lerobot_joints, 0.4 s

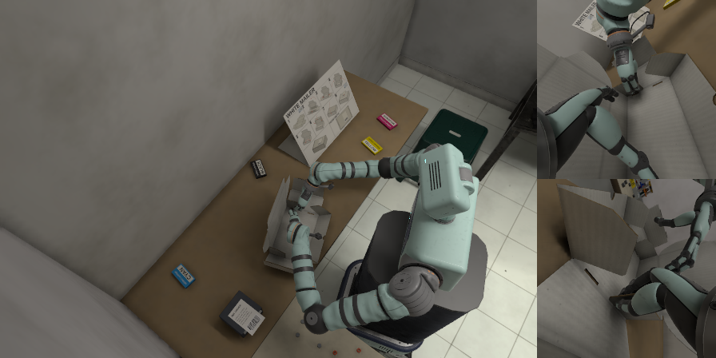R joints 28 22 -23 91 75 -76 -42, 503 -97 27, 35 2 -94, 10 99 6, 0, tips 14 35 104, 19 45 105, 3 48 105. L joints 52 37 -54 101 75 -69 24, 470 32 90, 1 0 -100, -52 86 0, 81, tips 13 31 89, 18 -109 89, 3 -110 91. Torso joints 285. Base. Camera 260 633 1542, 24 -46 -86, -93 -36 -6
{"right_j1.pos": 28.1, "right_j2.pos": 22.5, "right_j3.pos": -22.8, "right_j4.pos": 91.1, "right_j5.pos": 75.0, "right_j6.pos": -76.1, "right_j7.pos": -41.7, "right_grip.pos": 0, "right_thumb_x.pos": 13.8, "right_thumb_y.pos": 35.3, "right_thumb_z.pos": 104.4, "right_index_x.pos": 18.6, "right_index_y.pos": 44.7, "right_index_z.pos": 104.9, "right_middle_x.pos": 3.3, "right_middle_y.pos": 47.5, "right_middle_z.pos": 104.9, "left_j1.pos": 51.6, "left_j2.pos": 37.4, "left_j3.pos": -54.0, "left_j4.pos": 100.8, "left_j5.pos": 74.7, "left_j6.pos": -68.9, "left_j7.pos": 24.4, "left_grip.pos": 100, "left_thumb_x.pos": 13.2, "left_thumb_y.pos": 31.3, "left_thumb_z.pos": 89.0, "left_index_x.pos": 17.5, "left_index_y.pos": -109.5, "left_index_z.pos": 89.5, "left_middle_x.pos": 2.8, "left_middle_y.pos": -109.9, "left_middle_z.pos": 91.1, "t1.pos": 285.4, "forward.pos": 0.0, "left.pos": 0.0, "turn_left.pos": 0.0}

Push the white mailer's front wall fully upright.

{"right_j1.pos": 28.2, "right_j2.pos": 22.4, "right_j3.pos": -22.9, "right_j4.pos": 90.5, "right_j5.pos": 75.1, "right_j6.pos": -76.0, "right_j7.pos": -41.9, "right_grip.pos": 0, "right_thumb_x.pos": 19.8, "right_thumb_y.pos": 53.2, "right_thumb_z.pos": 96.9, "right_index_x.pos": 16.4, "right_index_y.pos": 33.9, "right_index_z.pos": 100.4, "right_middle_x.pos": 3.6, "right_middle_y.pos": 41.1, "right_middle_z.pos": 102.3, "left_j1.pos": 52.8, "left_j2.pos": 38.6, "left_j3.pos": -53.4, "left_j4.pos": 103.4, "left_j5.pos": 76.2, "left_j6.pos": -71.0, "left_j7.pos": 28.0, "left_grip.pos": 100, "left_thumb_x.pos": 13.7, "left_thumb_y.pos": 31.1, "left_thumb_z.pos": 89.3, "left_index_x.pos": 17.7, "left_index_y.pos": -109.3, "left_index_z.pos": 90.2, "left_middle_x.pos": 3.0, "left_middle_y.pos": -110.6, "left_middle_z.pos": 91.0, "t1.pos": 285.3, "forward.pos": 0.0, "left.pos": 0.0, "turn_left.pos": 0.0}
